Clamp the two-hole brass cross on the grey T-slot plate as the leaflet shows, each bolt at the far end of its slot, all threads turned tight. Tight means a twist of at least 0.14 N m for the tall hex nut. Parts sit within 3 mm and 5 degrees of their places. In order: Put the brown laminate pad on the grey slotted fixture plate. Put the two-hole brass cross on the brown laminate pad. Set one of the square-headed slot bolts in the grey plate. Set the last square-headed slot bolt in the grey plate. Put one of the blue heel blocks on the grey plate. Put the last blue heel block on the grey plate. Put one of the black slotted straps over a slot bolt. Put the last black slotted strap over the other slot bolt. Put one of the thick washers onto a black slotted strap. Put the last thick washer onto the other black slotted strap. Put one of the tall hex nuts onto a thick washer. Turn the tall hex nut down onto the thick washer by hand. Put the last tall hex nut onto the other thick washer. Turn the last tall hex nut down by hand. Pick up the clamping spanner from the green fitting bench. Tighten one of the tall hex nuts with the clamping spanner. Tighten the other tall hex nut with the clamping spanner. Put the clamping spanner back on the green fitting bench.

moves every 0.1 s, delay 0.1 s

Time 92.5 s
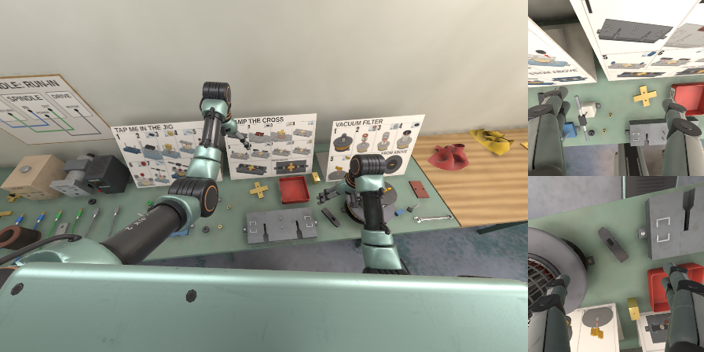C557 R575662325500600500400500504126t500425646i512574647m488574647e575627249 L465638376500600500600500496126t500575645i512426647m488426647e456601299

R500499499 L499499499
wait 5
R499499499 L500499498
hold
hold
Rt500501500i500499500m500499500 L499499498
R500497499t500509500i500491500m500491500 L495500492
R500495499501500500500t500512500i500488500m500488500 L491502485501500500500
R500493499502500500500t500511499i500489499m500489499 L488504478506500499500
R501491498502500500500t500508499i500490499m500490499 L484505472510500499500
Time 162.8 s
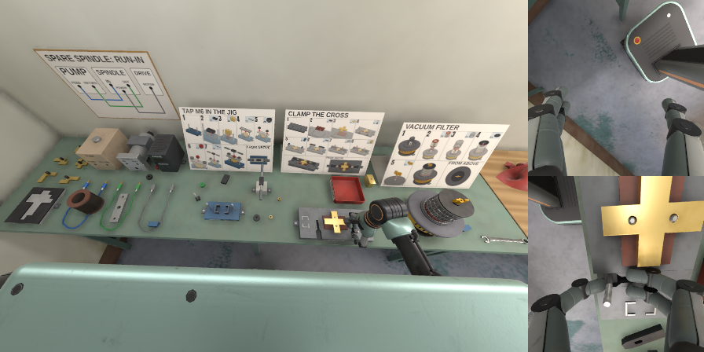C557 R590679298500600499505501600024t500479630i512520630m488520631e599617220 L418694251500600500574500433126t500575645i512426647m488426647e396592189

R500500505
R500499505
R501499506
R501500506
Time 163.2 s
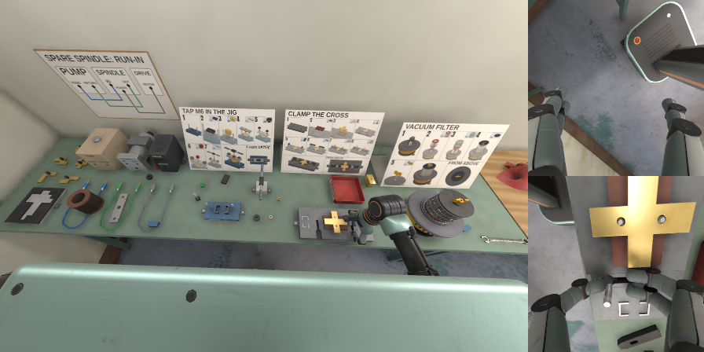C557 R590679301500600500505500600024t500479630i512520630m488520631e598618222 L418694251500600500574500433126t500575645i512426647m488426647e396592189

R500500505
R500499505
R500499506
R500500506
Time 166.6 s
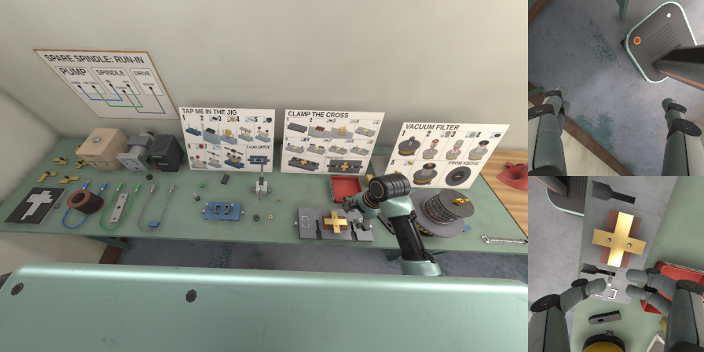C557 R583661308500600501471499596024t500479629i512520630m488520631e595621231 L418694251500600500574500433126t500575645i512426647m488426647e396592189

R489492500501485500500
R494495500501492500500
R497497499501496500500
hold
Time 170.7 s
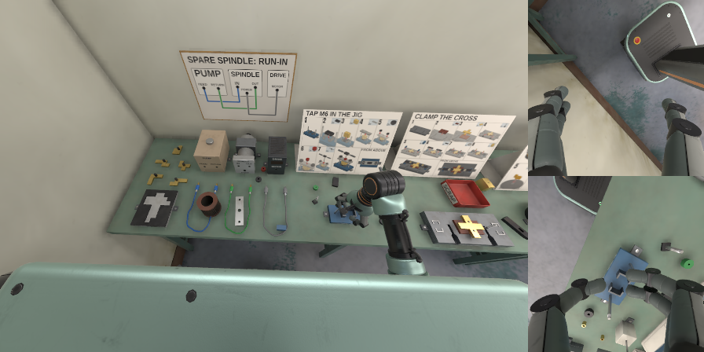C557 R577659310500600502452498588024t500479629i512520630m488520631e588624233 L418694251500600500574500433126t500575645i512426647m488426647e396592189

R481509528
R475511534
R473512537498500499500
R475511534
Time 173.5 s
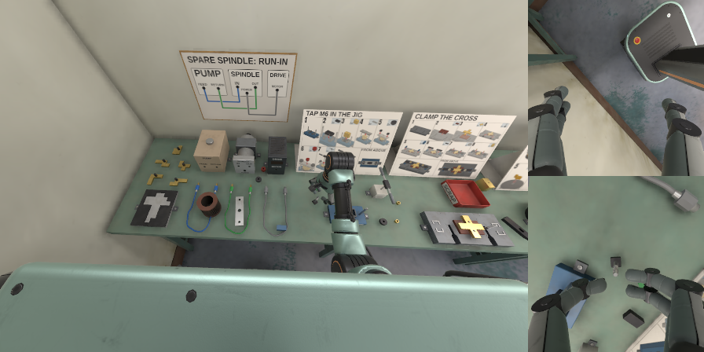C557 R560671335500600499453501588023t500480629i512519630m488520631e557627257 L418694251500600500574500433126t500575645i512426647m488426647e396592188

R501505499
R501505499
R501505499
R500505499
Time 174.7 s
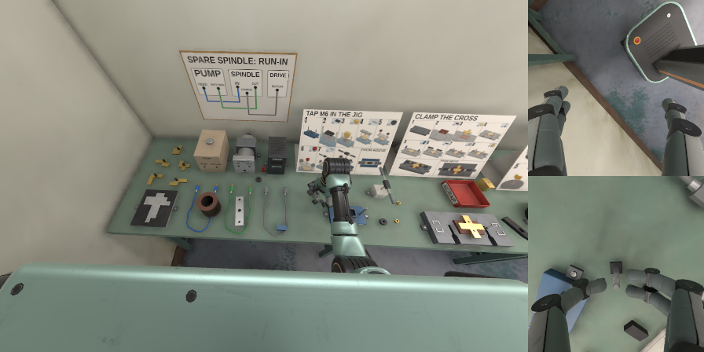C557 R560678335500600499453501588023t500480629i512519630m488520631e557627256 L418694251500600500574500433126t500575645i512426647m488426647e396592188

hold
hold
Rt500504500i500496500m500496500
Rm500495500
Rt500504500i500495500m500495500
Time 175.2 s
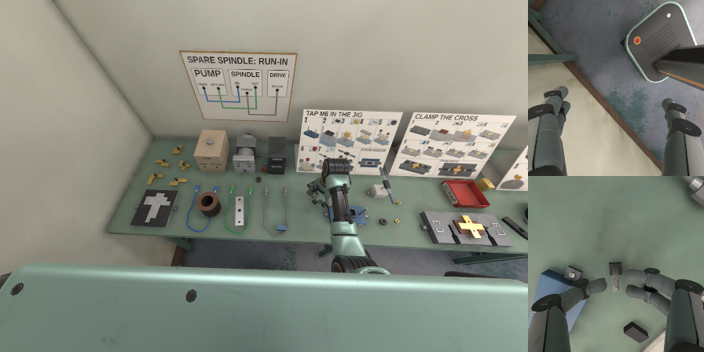C557 R560679335500600499453500588021t500481629i512519630m488519631e557627256 L418694251500600500574500433126t500575645i512426647m488426647e396592188

Rt500503500i500495500m500495500
Rt500503500i500495500m500495500
Rt500503500i500495500m500495500
Rt500503500i500495500m500495500
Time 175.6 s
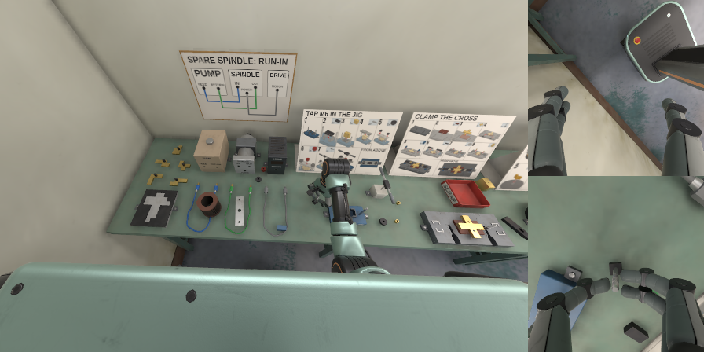C557 R560679335500600499453500588010t500485629i512513630m488513631e557627256 L418694251500600500574500433126t500575645i512426647m488426647e396592188

Rt500504500i500495500m500495500
Rt500504500i500495500m500495500
Rt500504500i500500501m500496500
Rt500500499i500499499m500500499
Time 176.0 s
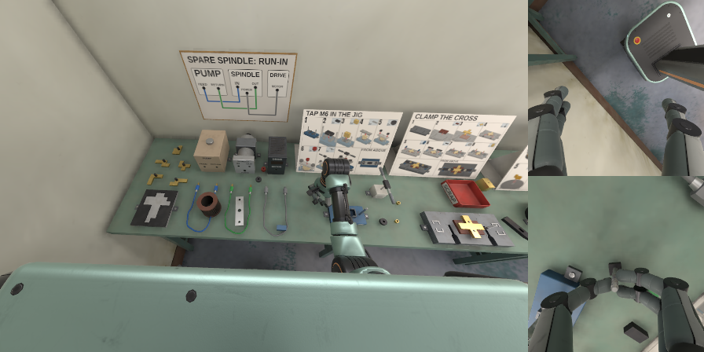C557 R560679335500600499453500588001t500489630i512508631m488507631e557627256 L418694251500600500574500433126t500575645i512426647m488426647e396592188

Rt500502497i500497497m500499498
Rt500502497i500495497m500499498
hold
Rt500503499m500499500
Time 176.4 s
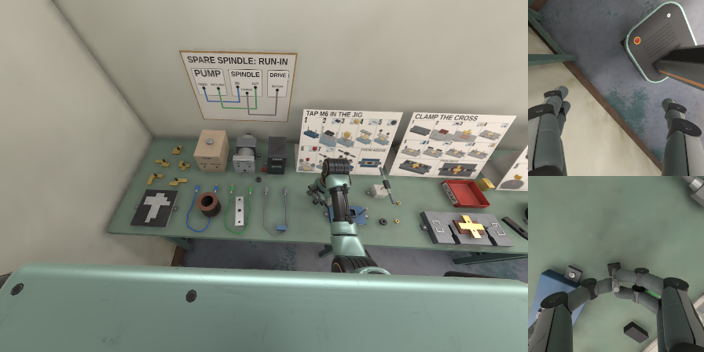C557 R560679335500600499453500588000t500489629i512508631m488505629e557627256 L418694251500600500574500433126t500575645i512426647m488426647e396592188

Rt500502500i500497499m500500501
Rt500501500
hold
R501494499
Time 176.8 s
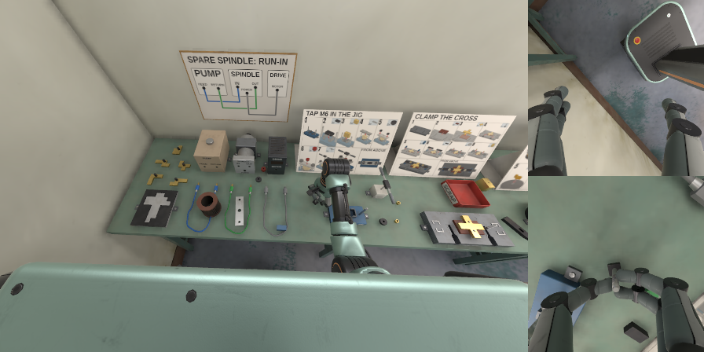C557 R560679335500600499453500588000t500489629i512508631m488505630e557627256 L418694251500600500574500433126t500575645i512426647m488426647e396592188

R501488499
R502483497
R504478494500502500500
R509473487500506500500
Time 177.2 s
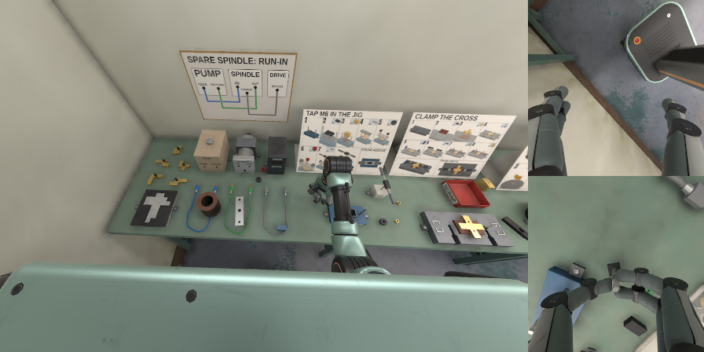C557 R560675334500600500453500588000t500489629i512508631m488505630e558627256 L418694251500600500574500433126t500575645i512426647m488426647e396592188

R514469480501509500500
R521464472506512501500t500502499i500496498
R525463466510515501500m500499500
R528475460506517502500t500503499
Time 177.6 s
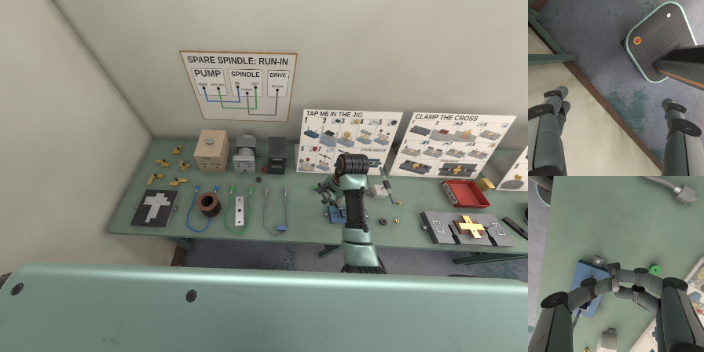C557 R566661326500600504465496594000t500489629i512508631m488505630e565628248 L418694251500600500574500433126t500575645i512426647m488426647e397592188

R531488457499518503500i500495497m500498499
R532502457494519502500t500504498
R531513460491519501500
R528516464493517500500t500503498
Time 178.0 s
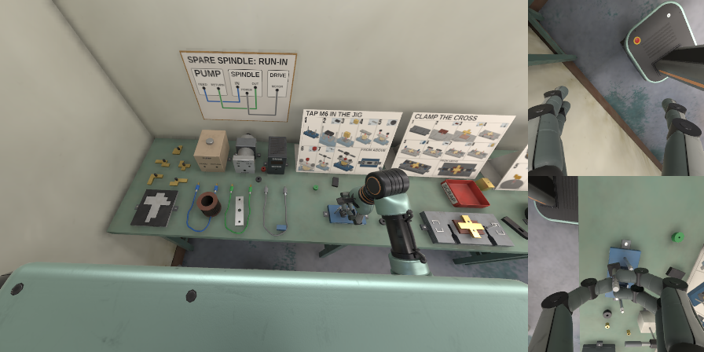C557 R578655309499600506491494599000t500490629i512508631m488503629e593622232 L418694251500600500574500433126t500575645i512426647m488426647e396592189

R522514471497513500500m500501500
R515510478499509500500t500501500i500496498m500502501
R509505487500506501500
R504502494500503501500
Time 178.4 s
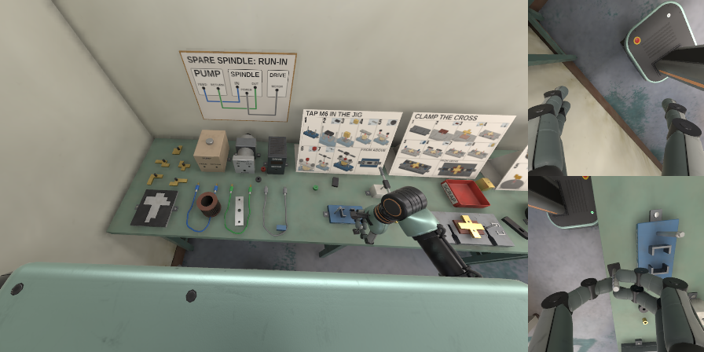C557 R588662295500600500512500599000t500490630i512508631m488504629e613607220 L417694251500600500574500433126t500575645i512426647m488426647e396592189

R502501498500501500500
R500500500
hold
hold
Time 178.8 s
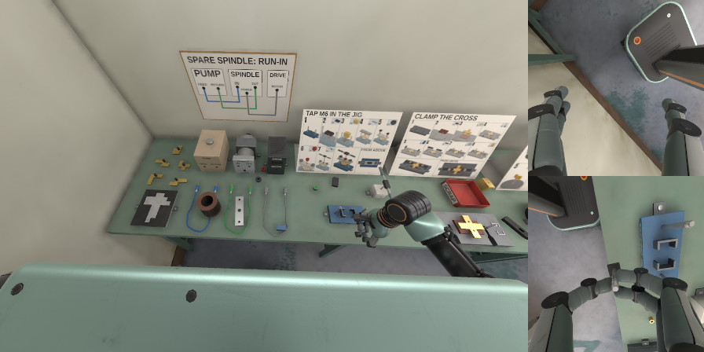C557 R590662294500600500514500599000t500489630i512507631m488505630e617602219 L418694251500600500574500433126t500575645i512426647m488426647e396592189

hold
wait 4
R499500500 B500498500
B500492500
B500483500
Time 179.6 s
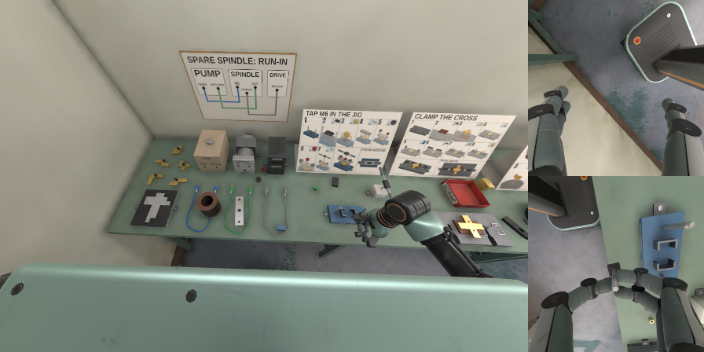C557 R590662294500600500514500599000t500489630i512507631m488505630e617603219 L418694251500600500574500433126t500575645i512426647m488426647e396592189

R503500500 B501474500
B501464500
B501455499
B501448499
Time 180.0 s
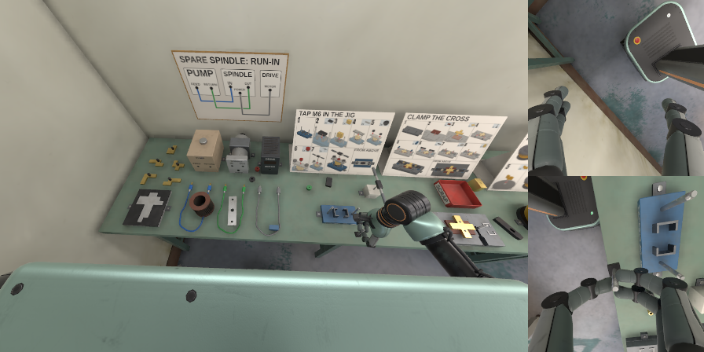C557 R590662294500600500514500599000t500489630i512507631m488505630e618603219 L419694251500600500574500433126t500575645i512426647m488426647e398592189

B501444500
B501438500
B501434499
B501432499
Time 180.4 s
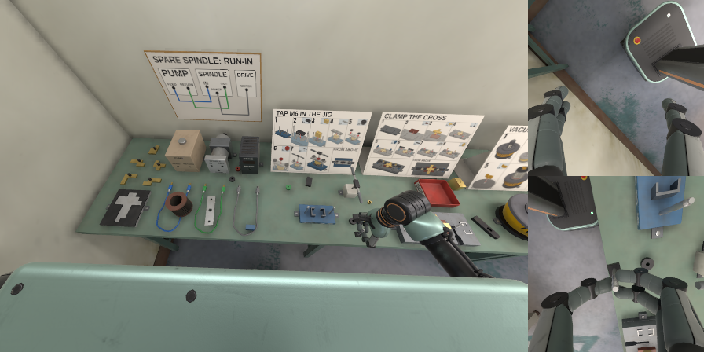C557 R590662294500600500514500599000t500489630i512507631m488505630e617603219 L418694251500600500574500433126t500575645i512426647m488426647e397592189

B501432500
B501434500
B501436499
B501441499
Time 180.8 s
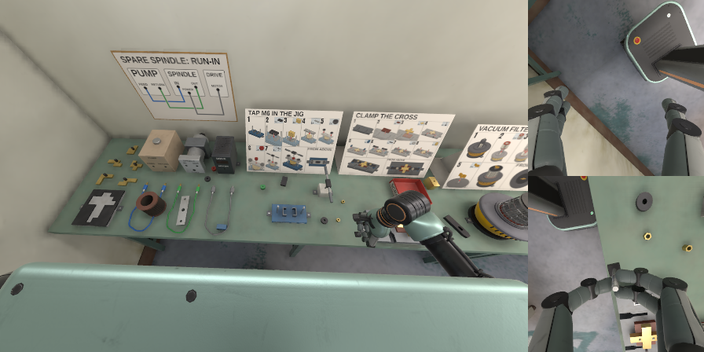C557 R589663294499600500514500599000t500489630i512507631m488505630e616603219 L417694251500600500574500433126t500575645i512426647m488426647e395592189

B501446500
B501453500
B501461499
B501470499
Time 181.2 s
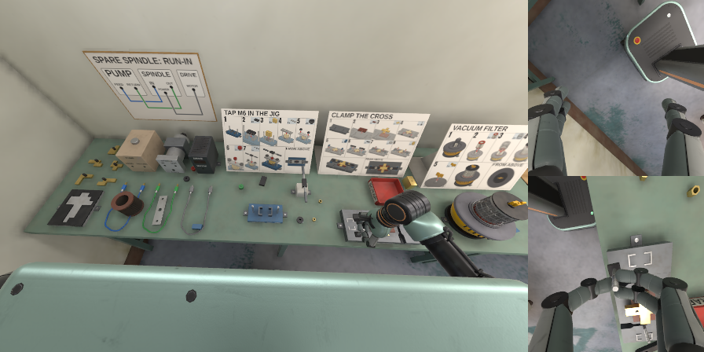C557 R589663294499600500514500599000t500489630i512507631m488505630e615603219 L417694251500600500574500433126t500575645i512426647m488426647e395592189

B501479500
B500490500
hold
hold
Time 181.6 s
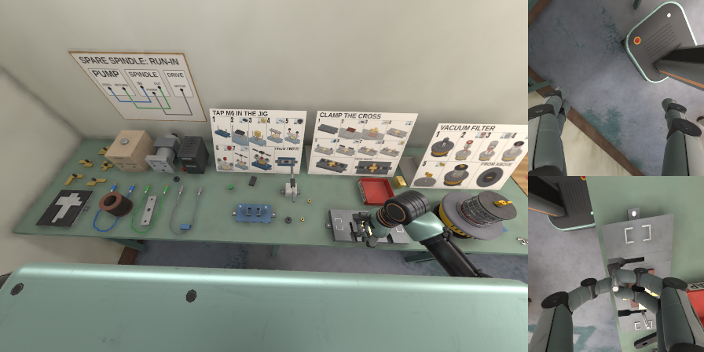C557 R588663294499600500514500599000t500489630i512507631m488505630e614603219 L417694251500600500574500433126t500575645i512426647m488426647e394592189

hold
hold
hold
R502503500501501497500
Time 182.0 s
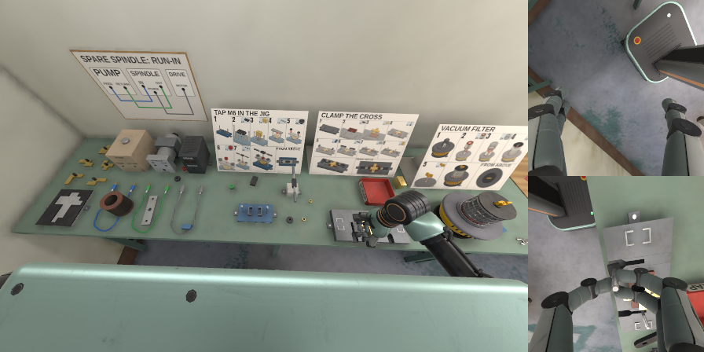C557 R590662294500600500514500599000t500489630i512507631m488505630e617603219 L418694251500600500574500433126t500575645i512426647m488426647e397592189

R501506500501502493500
R499508500502503489500
R498509499503504487500i500496497
R499508499502503490500t500502499m500499500
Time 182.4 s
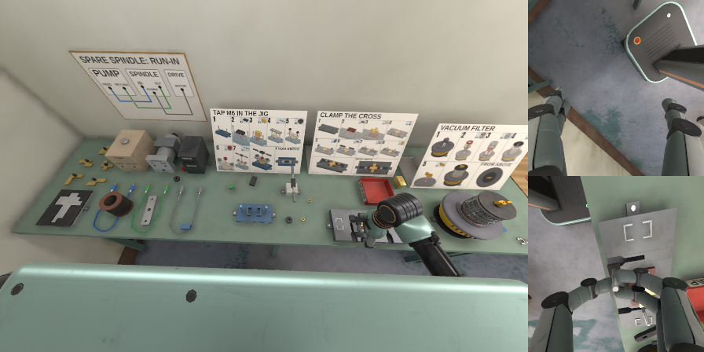C557 R590665294509600502517497599000t500489630i512507631m488505630e606611217 L417694251500600500574500433126t500575645i512426647m488426647e396592189

R500508499501502493500
R501508500t500503498i500495497m500499499
R501508500t500501499i500496498m500501500
R501505500m500501500
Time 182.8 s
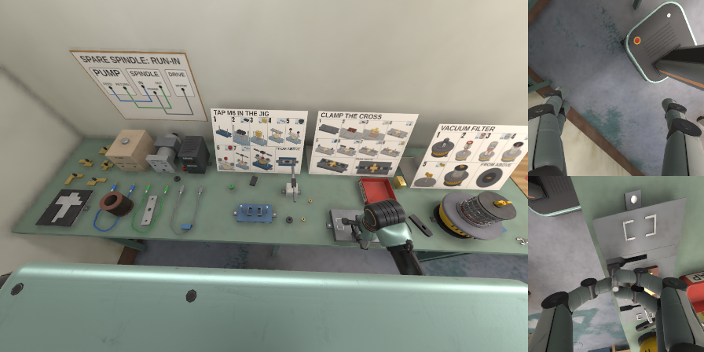C557 R590669294520598503520493598000t500489630i512507631m488504630e593619214 L418694251500600500574500433126t500575645i512426647m488426647e396592189

hold
Rt500502499i500497498
hold
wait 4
R500500500500500499500
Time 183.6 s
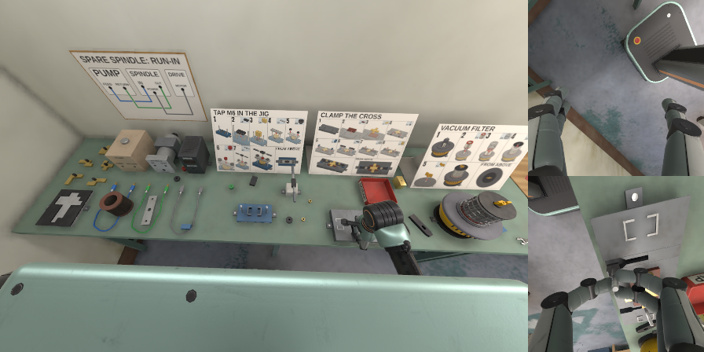C557 R590670294520598503520493598000t500489630i512507631m488505630e592619214 L418694251500600500574500433126t500575645i512426647m488426647e396592189

R501501500501500499500
R501501500501500499500
R501502500
R500503500
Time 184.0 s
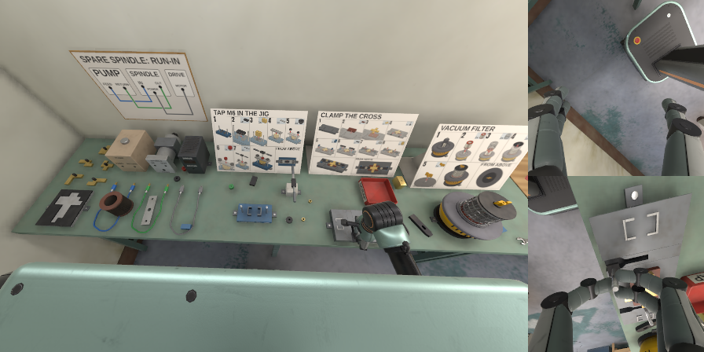C557 R591671294521598504520492598000t500489630i512507631m488505630e592619213 L418694251500600500574500433126t500575645i512426647m488426647e396592189

R500503500
R499502500
R498501500
R497501500
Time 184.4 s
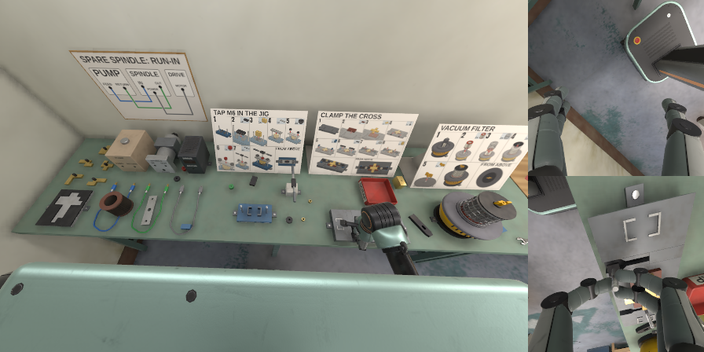C557 R590672294521598504519492598000t500489630i512507631m488505630e590620213 L418694251500600500574500433126t500575645i512426647m488426647e396592189

R497501500
R498500500
R498500500
R499501500500500502500
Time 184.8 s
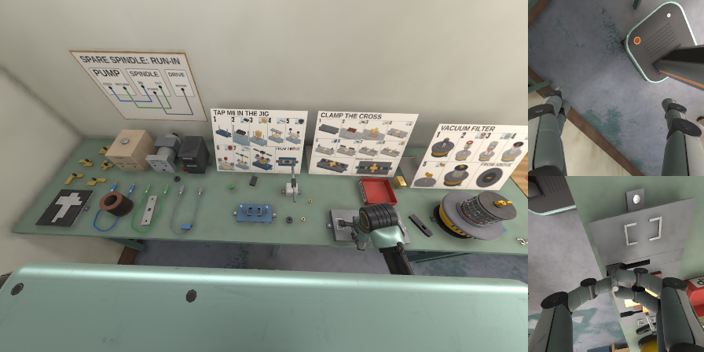C557 R589673294521598504520492598000t500489630i512507631m488505630e588621213 L418694251500600500574500433126t500575645i512426647m488426647e396592189

R501502500500500505500
R503503500500500507500
R504503500501500509500
R504503500501500510500
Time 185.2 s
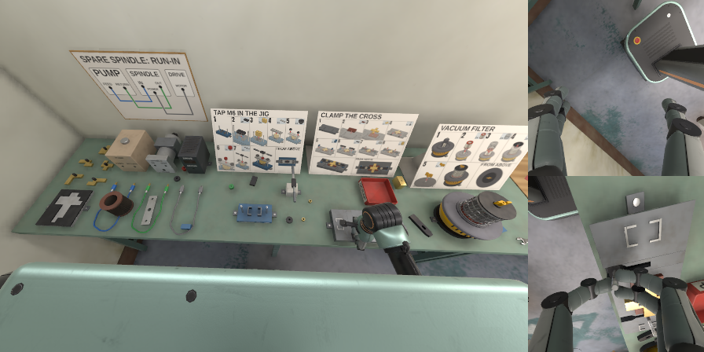C557 R589674294515599504520493598000t500489630i512507631m488505630e594618213 L418694251500600500574500433126t500575645i512426647m488426647e396592189

R504504499500500510500
R504504499500500508500
R503503500500500507500
R502502500500500505500
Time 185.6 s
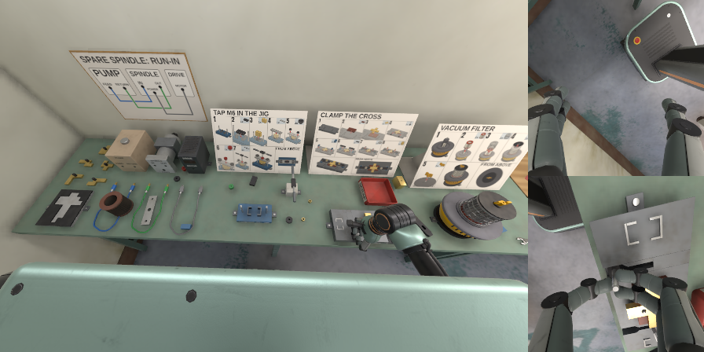C557 R591676294502600505521495598000t500489630i512507631m488505630e607610214 L418694251500600500574500433126t500575645i512426647m488426647e396592189

hold
hold
hold
hold
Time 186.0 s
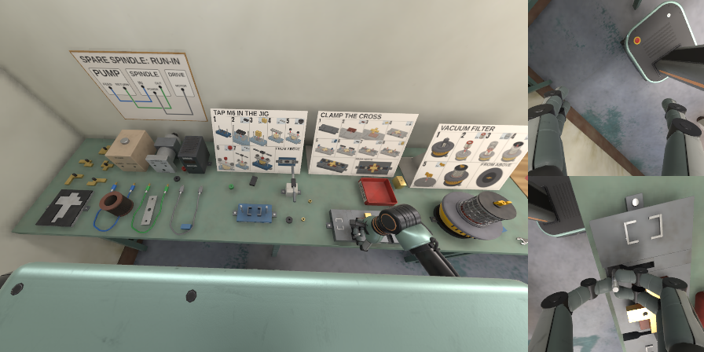C557 R591676294497600505521496598000t500489630i512507631m488505630e610607214 L418694251500600500574500433126t500575645i512426647m488426647e396592189

hold
Rt500501500i500499500
Rt500499500i500501500m500501500
Rt500497500i500502500m500503500
Rt500496500i500504500m500504500
Rt500495500i500505500m500505500
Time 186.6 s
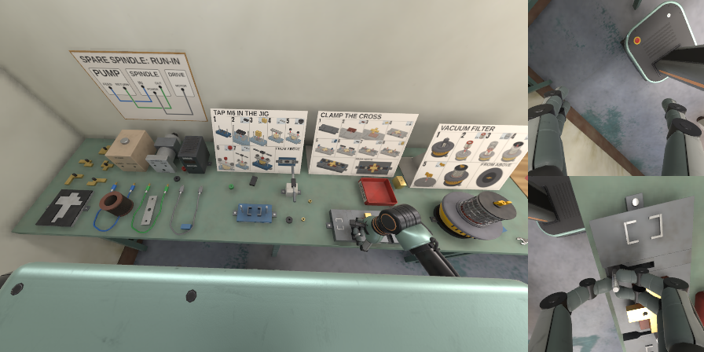C557 R591676294497600505521496598003t500487630i512508631m488507630e610607214 L418694251500600500574500433126t500575645i512426647m488426647e396592189

Rt500491501i500511500m500512501
Rt500494500m500511501
hold
Rt500499499m500504500
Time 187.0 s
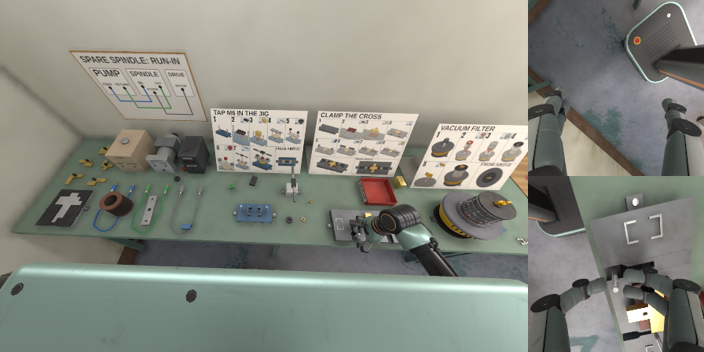C557 R591676294497600505521496598021t500479630i512518631m488517630e610607214 L418694251500600500574500433126t500575645i512426647m488426647e396592189

hold
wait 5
R499501500500499500500
R498502500499497499500
R498503501498494499500
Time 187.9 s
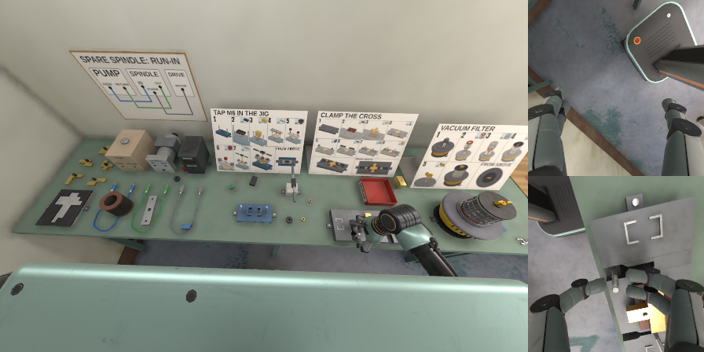C557 R591676294497600505521496598024t500479629i512520631m488520630e610608214 L418694251500600500574500433126t500575645i512426647m488426647e396592189

R498504501498492499500
R498505500498492498500
R498504502498493498500
R498503503498495499500
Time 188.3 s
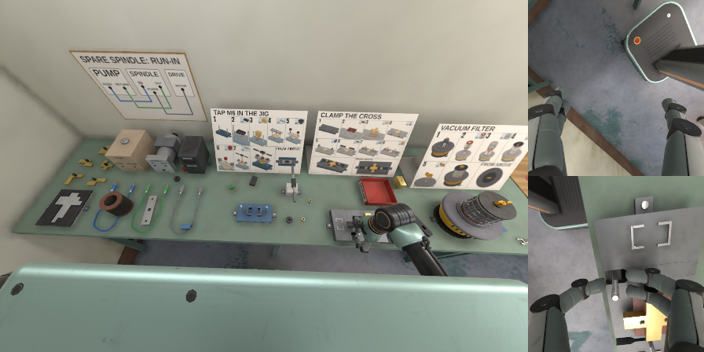C557 R590678294499600502510498599024t500479629i512520631m488520630e605612215 L418694251500600500574500433126t500575645i512426647m488426647e396592189

R499501504499497499500
R500500505
R500500506
R500500506
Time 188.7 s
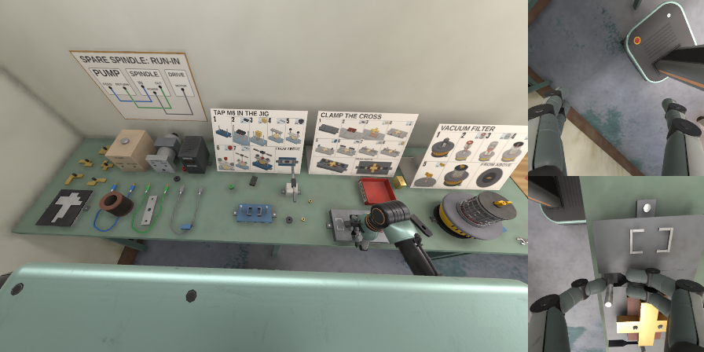C557 R590679296500600500505500600024t500479629i512520631m488520630e601615217 L418694251500600500574500433126t500575645i512426647m488426647e396592189

R500499505
R500499505
R500500506
R500500506
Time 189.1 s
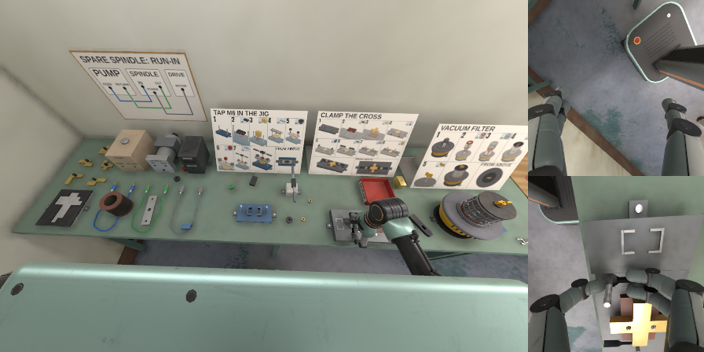C557 R590679298500600500505500600024t500479629i512520631m488520630e599617220 L418694251500600500574500433126t500575645i512426647m488426647e396592189

R500499505
R501499505
R501499505
R500500505
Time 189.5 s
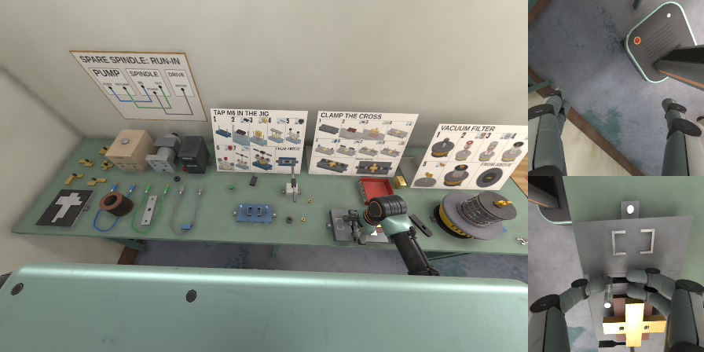C557 R590679301500600500505500600024t500479629i512520631m488520630e598618222 L418694251500600500574500433126t500575645i512426647m488426647e396592189

R500500506
R500499506
R500499506
R500500505
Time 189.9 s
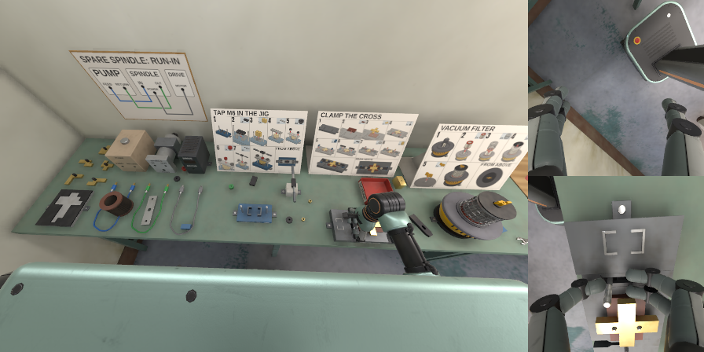C557 R590679303500600500505500600024t500479629i512520631m488520630e597619224 L418694251500600500574500433126t500575645i512426647m488426647e396592189

R500500505
R500499505
R501499505
R501500505
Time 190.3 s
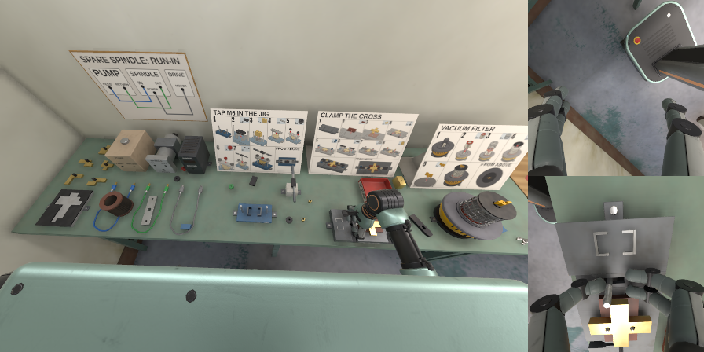C557 R590679306500600500505500600024t500479629i512520631m488520630e596620227 L418694251500600500574500433126t500575645i512426647m488426647e396592189

R500500505
R500499504
R500499504
R500500503
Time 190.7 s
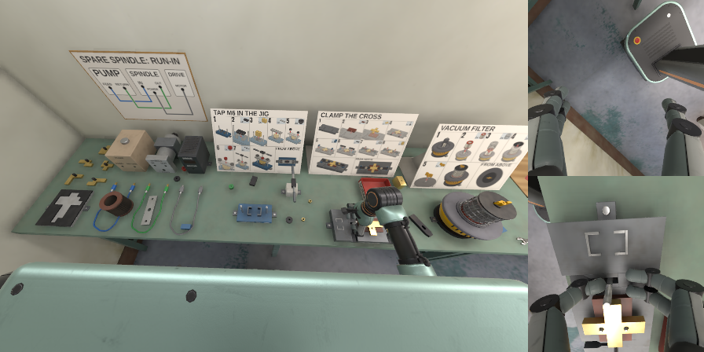C557 R590679308500600500505500600024t500479629i512520631m488520630e595621229 L418694251500600500574500433126t500575645i512426647m488426647e396592189

R500500503
R500499503
R500499504
R500499504
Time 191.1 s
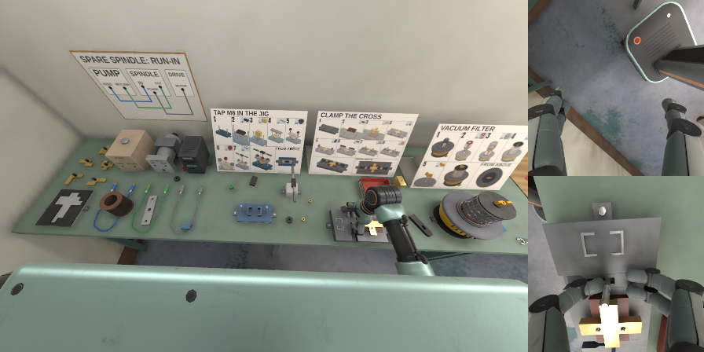C557 R590679309500600500505500600025t500478630i512520631m488520630e594622230 L418694251500600500574500433126t500575645i512426647m488426647e396592189

R500500500t500503499
R500500499
hold
Rt500503500
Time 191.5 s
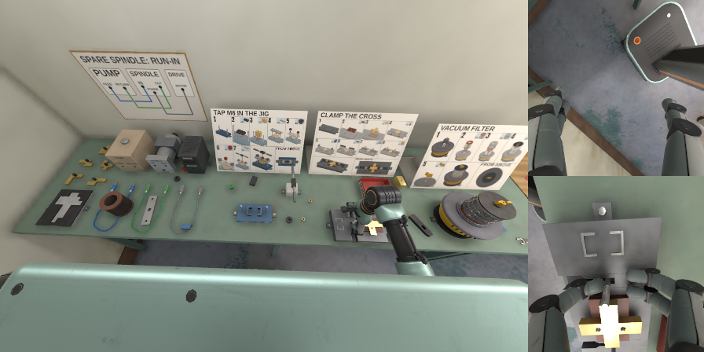C557 R590679309500600500505500600025t500478630i512520631m488520630e594622230 L418694251500600500574500433126t500575645i512426647m488426647e396592189

hold
Rt500503499
R500498500t500497500i500505500m500505500
R500495497t500488500i500512500m500512500
R500490495t500487500
R500481496t500491501
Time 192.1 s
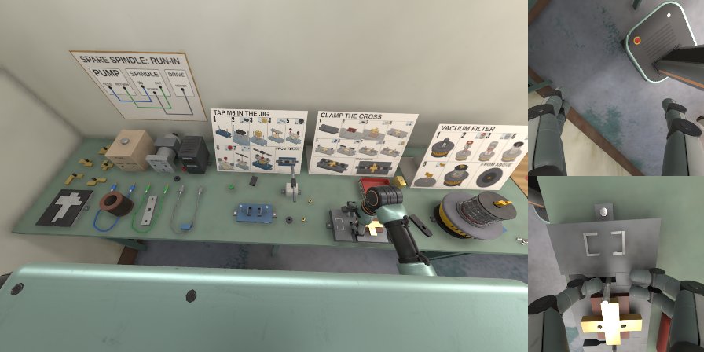C557 R590678308500600500505500600039t500471630i512527631m488527631e595621229 L418694251500600500574500433126t500575645i512426647m488426647e396592188

R499475497500501500500t500497501
R498477498500506500500t500501500
R495483497500513501500t500501499
R493489497500522501500
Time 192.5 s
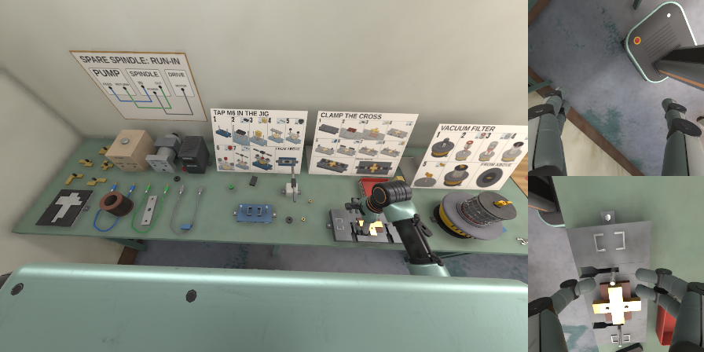C557 R590669307500600501512499599048t500466631i512532631m488532631e600618229 L418694251500600500574500433126t500575645i512426647m488426647e396592189

R492494496499528500500
R491496496499532500500
R489496496500533500500
R490497496500532500500
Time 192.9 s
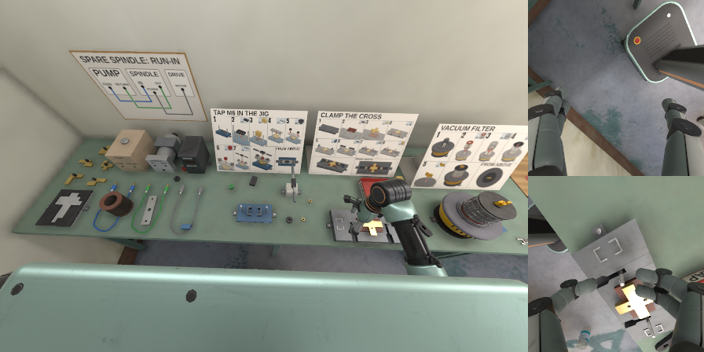C557 R586666306500600500552500585048t500467630i512532631m488532631e598619228 L418694251500600500574500433126t500575645i512426647m488426647e396592189

R491497496500533500500
R492497496500533500500
R491497496500532500500
R489497495500532500500
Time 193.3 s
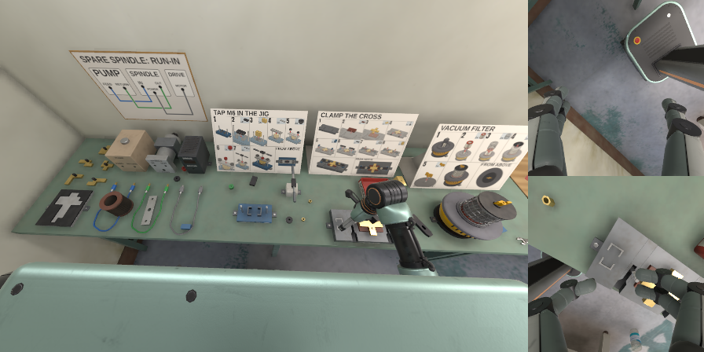C557 R582665304500600500587500549048t500467630i512532631m488532631e594621227 L418694251500600500574500433126t500575645i512426647m488426647e396592189

R488497495500531500500
R491497495500527500500
R493497496500522500500
R496499498500515500500
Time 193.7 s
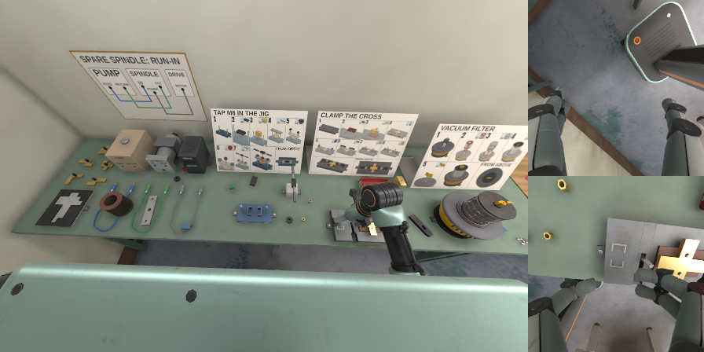C557 R577664302500600500600500507048t500467630i512532631m488532631e589623226 L418694251500600500574500433126t500575645i512426647m488426647e396592189

R497499499500509500500
R499499499500504500500
hold
hold
